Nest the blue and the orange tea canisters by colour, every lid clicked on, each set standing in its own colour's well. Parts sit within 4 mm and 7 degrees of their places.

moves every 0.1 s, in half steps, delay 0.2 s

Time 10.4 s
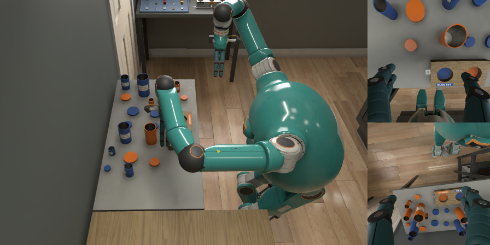C545 R536704548499600499498499400126t500425646i512574647m488574647e561673614 L483742482500600500502500600126t500575645i512426647m488426647e510702416

hold
R500494500e493500499 L500492500
R503478501501500502500e481498499 L500476500501500502500e504486503
R504462500e478488498 L501458502e507470505
R504450500499500503500e479480495 L503446501499500503500e511458508
R504446500e483472493 L502442499e514452506
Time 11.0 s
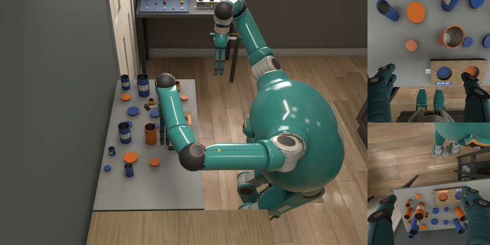C545 R537700549498600499498499400126t500425646i512574647m488574647e559673613 L483738482499600500502500600126t500575645i512426647m488426647e510700416

R502450499e490466494 L502446499e517448507
R502454499e499462494 L502454499500500500500e521446505
R502458499501500502500e502466495 L500460500e522450507
R500464500e501472493 L501466502e523456508
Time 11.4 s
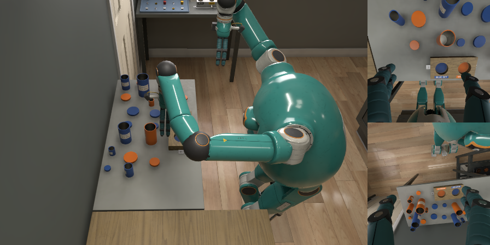C545 R537688548497600499497499400126t500425646i512574647m488574647e556667612 L484725482498600500502500600126t500575645i512426647m488426647e514689417

R496470500501500497500e501478493 L498474501e525460509
R491484500500500496500e512478496 L496490500501500497500e527468513
R491500500500500496500 L496508500500500496500
R494508501 L498514501
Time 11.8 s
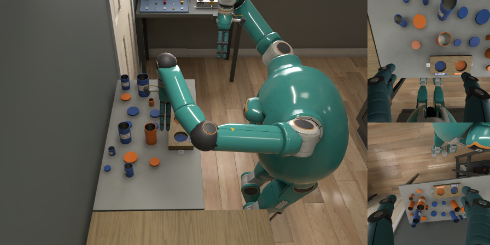C545 R537680548498600499497499400126t500425646i512574647m488574647e556661611 L484718482498600500502500600126t500575645i512426647m488426647e519679419

hold
hold
hold
B500500501
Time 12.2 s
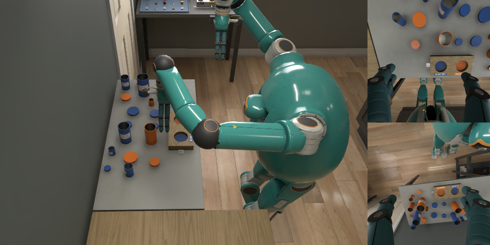C545 R536682548500600499497499400126t500425646i512574647m488574647e557660611 L483720482500600500502500600126t500575645i512426647m488426647e520679421

B501499507
B503498519
B506497532
B508496543
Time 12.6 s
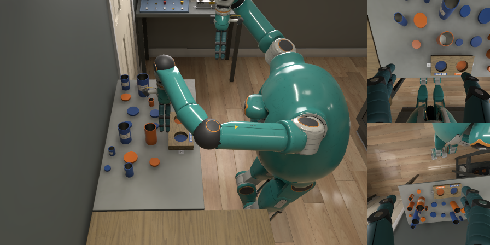C545 R534681547499600499500499400126t500425646i512574647m488574647e554660610 L483720479500600500499500600126t500575645i512426647m488426647e522678419

B509495552
B511494562
B512493569
B513493573
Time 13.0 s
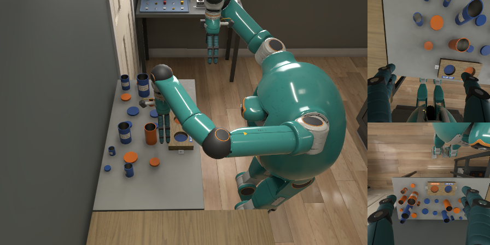C545 R524681538500600499513499401126t500425646i512574647m488574647e539660605 L483720465500600500486500599126t500575645i512426647m488426647e527678411

B513493575
B513493576
B513493574
B512494569
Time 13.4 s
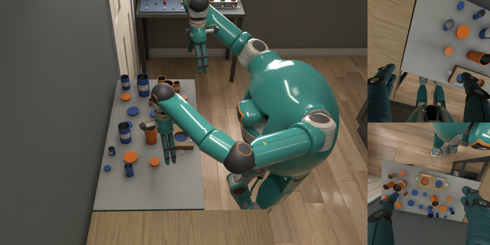C545 R510681521500600499535499406126t500425646i512574647m488574647e510659589 L486720440500600500464500593126t500575645i512426647m488426647e542678398

B511494563
B510495556
B508496546
B506497535
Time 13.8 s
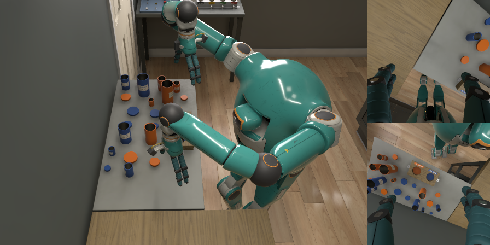C545 R502681503500600499553499415126t500425646i512574647m488574647e487659569 L494720418500600500446500584126t500575645i512426647m488426647e558678388

B504497523
B502498511
hold
hold
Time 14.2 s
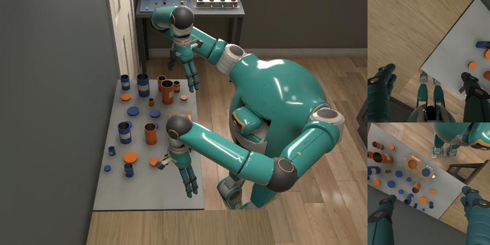C545 R499681493500600499561499421126t500425646i512574647m488574647e476659556 L500720409500600500438500579126t500575645i512426647m488426647e567678385

hold
hold
L500500500
hold
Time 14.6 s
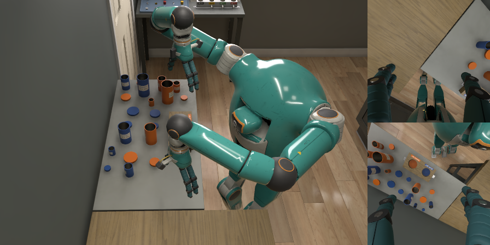C545 R499681494500600499561499421126t500425646i512574647m488574647e476659555 L500720409500600500438500579126t500575645i512426647m488426647e567678385

hold
R487510493t500502500i500498500m500498500e503500505 L516500491e517490489
R469522485t500511500i500489500m500489500e503498510 L533500480e535482477
R452536478500502500500t500512500i500488500m500488500e505496513 L552500470e551486464
R437548471t500511500i500489500m500489500e503498510 L566500462
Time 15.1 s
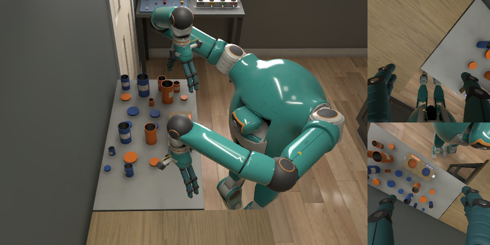C545 R498682493500600499561499421126t500425646i512573647m488573647e476659556 L501720408500600499438500579126t500575645i512426647m488426647e569677384

R427554466500502500500t500508499i500490499m500490499e495508496 L576500455
R423556466t500506500i500489500m500489500e488520486 L581498452
R422560465498502501500t500505500i500489500m500489500 L583498451
R421562463499504503500t500506500i500488500m500488500 L584502450
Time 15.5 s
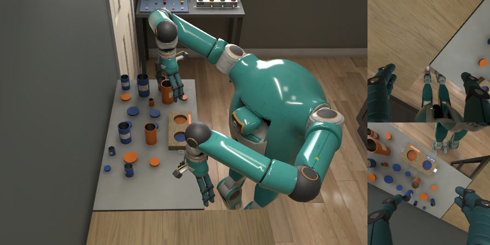C545 R484692487501600500560499420103t500439646i512559647m488559647e476660557 L515720401500600499438500579126t500575645i512426647m488426647e582676374

R422562465t500507500i500489500m500489500 L583500451
R424562464500502500500t500508500i500489500m500489500 L581498452
R424564464500502500500t500508500i500488500m500488500 L573500458
R424564464t500509500i500495500m500495500 L559500466
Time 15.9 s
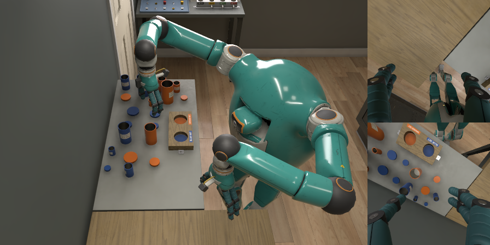C545 R467705479500600500558499419082t500446646i512545647m488545647e472666551 L533720390499600499438500579126t500575645i512426647m488426647e602676367

R424566464499502503500t500509500i500495500m500495500e489528458 L543500475
R424568464t500509500i500496500m500496500e492528455 L527500483
R425568466498502501500t500510500e492532452 L512498493
R427570466498502501500t500508499i500492499m500492499 L504500498
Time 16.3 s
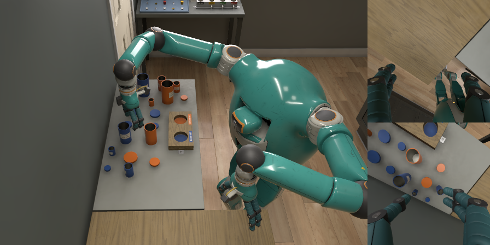C545 R450720471501600500557500418063t500456646i512537647m488537647e469674542 L547720383500600499438500579126t500575645i512426647m488426647e617676365

R432574466501502502500t500502500i500499500m500499500
R435576467501502502500t500502500
R441582470
R450586475498502501500t500501500
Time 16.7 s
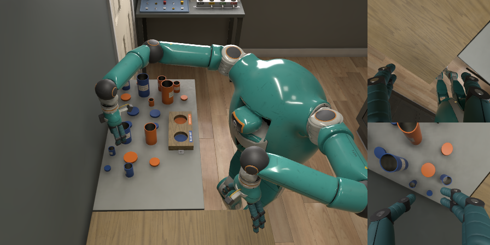C545 R434735464501600500556500417048t500465645i512530646m488531646e468682530 L548720382500600499438501579126t500575645i512426647m488426647e619675365

R473582483
R492572493
R499552498
R502532499
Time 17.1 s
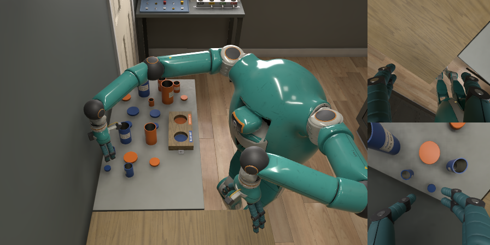C545 R424755459501600501555500416049t500466646i512533647m488533647e469694518 L548720382500600499438501579126t500575645i512426647m488426647e619675365

R501518497
R501510497
hold
hold
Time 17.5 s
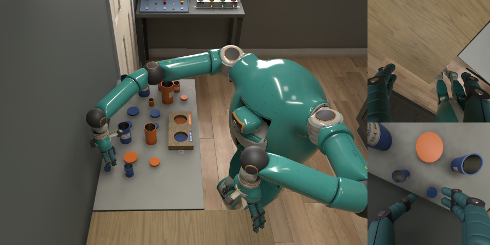C545 R424762459500600500555500416049t500466646i512533647m488533647e469697518 L548720382500600499438501579126t500575645i512426647m488426647e619675365

hold
R499490498t500503499i500498499m500498499
R499484494t500510498i500492499m500492499
R501498488t500504499i500497499m500497499
R501522486501500502500t500511498i500491499m500491499
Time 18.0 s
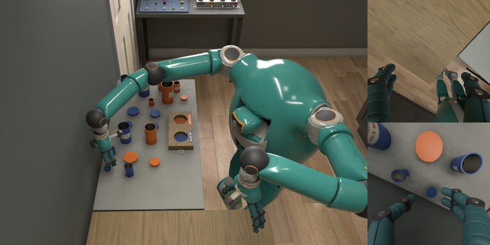C545 R423761459500600500555500416047t500467645i512532646m488532646e469697518 L548720382500600499438501579126t500575645i512426647m488426647e619675365

R499528489t500496501i500502500m500502500
R499518494i500503501m500503501
R500510500
R501506502
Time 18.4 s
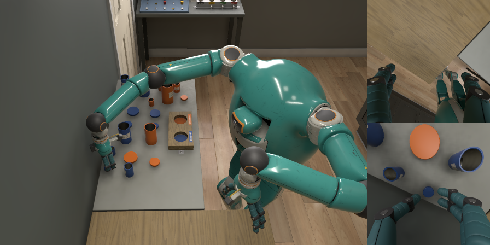C545 R423764456500600500555501416036t500473644i512526646m488526646e470698514 L548720382500600500438501579126t500575645i512426647m488426647e619675365

hold
hold
hold
R496516502t500505500i500495500m500495500
R495530503
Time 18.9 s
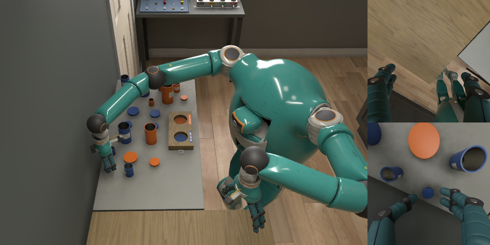C545 R424765456499600500555501416044t500468645i512530647m488530647e471699514 L548720382500600499438501579126t500575645i512426647m488426647e619675365

R496530500i500495500m500495500
R497518499t500505500i500495500m500495500
R498510501t500504500i500495500m500495500
R500506500t500504500i500495500m500495500
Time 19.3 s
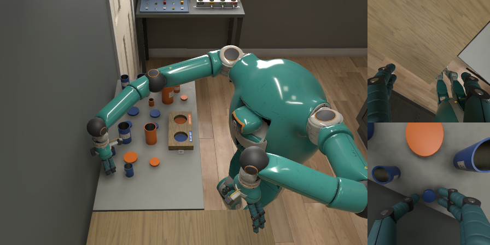C545 R423770456500600500555500416035t500473645i512525647m488525647e471702513 L548720382500600499438501579126t500575645i512426647m488426647e619675365

Rt500504500i500495500m500495500
Rt500504500i500495500m500495500
Rt500504500i500495500m500495500
Rt500502500i500495500m500495500
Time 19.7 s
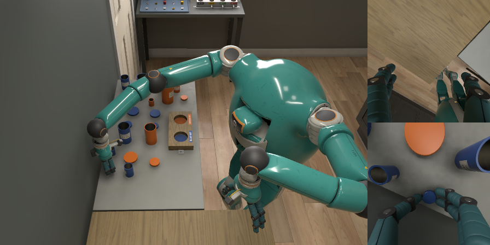C545 R423772457499600500555501416024t500478645i512520647m488520647e471702512 L548720382500600499438501579126t500575645i512426647m488426647e619675365

Rt500506498i500495498m500495498
Rt500519492i500486494m500486494
R500498500t500531484i500477489m500477489
R499486503t500534481i500475488m500475488
R500472509i500474488m500475488
R501458522500498500500
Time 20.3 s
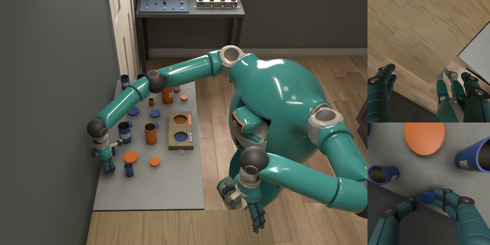C545 R423771457500600500555501416018t500481645i512516646m488516646e471702512 L548720382500600499438501579126t500575645i512426647m488426647e619675365

R500452538499496498500i500473487m500474488
R500452555499494498500t500531483e483466566
R499460562500492500500e486468571
R498472560500492500500e492478566
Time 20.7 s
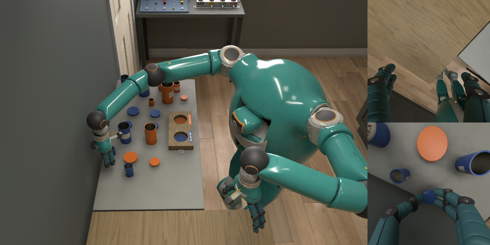C545 R423763461500600500556500417017t500482644i512517646m488516646e469698520 L548720382500600500438500579126t500575645i512426647m488426647e619675365

R499488553499494498500e495488555
R500500538501496497500
R501510522
R499508507500498500500
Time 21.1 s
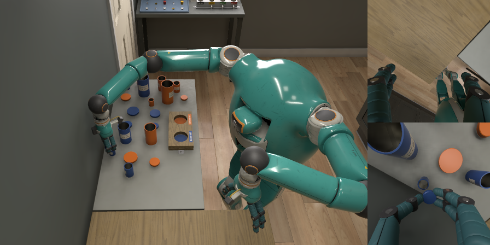C545 R422757474499600500560500420017t500482644i512516646m488516646e467693534 L548720382500600500438500579126t500575645i512426647m488426647e619675365

R499506503
hold
hold
hold
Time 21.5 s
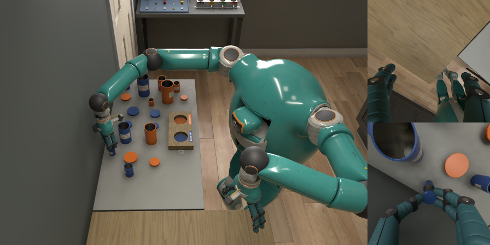C545 R422759477500600500562500421017t500482644i512516646m488516646e467693537 L548720382500600499438501579126t500575645i512426647m488426647e619675365

R504508503
R508516507
R506518506
R502516504
R501518502
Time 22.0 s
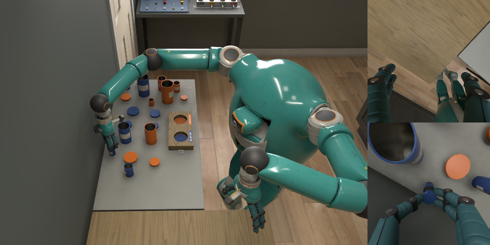C545 R423760478500600500562500421017t500482644i512516646m488516646e467694538 L548720382500600499438501579126t500575645i512426647m488426647e619675365

R500518500
R500518500
R501526502
R500532504
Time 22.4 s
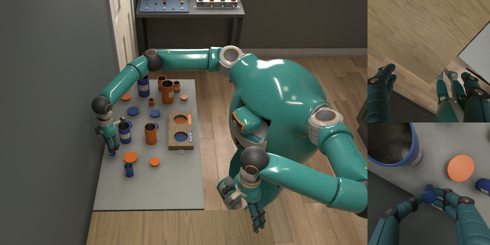C545 R423763478500600499562500421017t500482644i512516646m488516646e467695539 L549720382500600499438501579126t500575645i512426647m488426647e619675365

R499530503
R499530503
hold
hold
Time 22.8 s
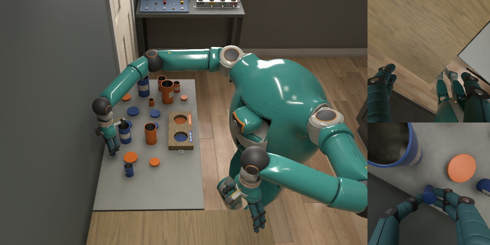C545 R424765478500600499562499421016t500482644i512516646m488515645e467696538 L549720382500600500438500579126t500575645i512426647m488426647e619675365

hold
R499512503t500530484i500476490m500477490
R502492499t500525488i500480492m500481492
R509470488t500521491i500483494m500484494
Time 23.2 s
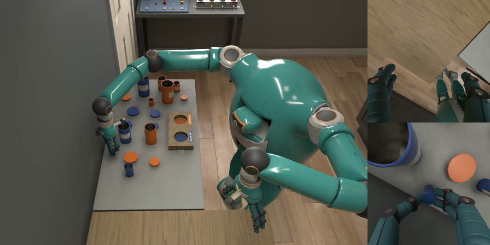C545 R424765478500600499562499421016t500482644i512516645m488515645e467697538 L549720382500600500438500579126t500575645i512426647m488426647e619676365

R520446473t500519492i500484494m500485494
R534430454t500517493i500485494m500486495
R548434438t500516494i500486495m500487496e503466464
R553442426t500515494i500487495m500488496e504468452
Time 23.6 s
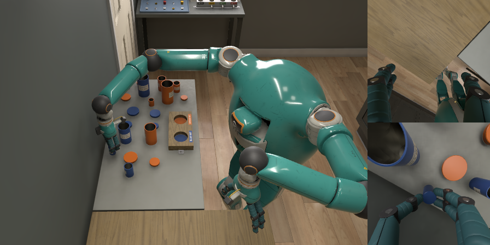C545 R427757474500600500562500421017t500481644i512517646m488516646e467692537 L548719382500600499438501579126t500575645i512426647m488426647e619675365

R555450425i500488496
R553470430t500514495m500489496
R543486441
R528506460
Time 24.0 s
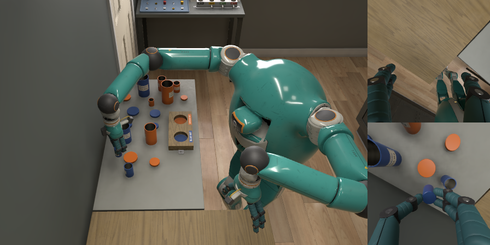C545 R437746460500600500562500421018t500481645i512517646m488516646e467687529 L548720382500600499438501579126t500575645i512426647m488426647e619675365

R515516478
R507516492
R504512498t500513495i500489496m500490496
hold
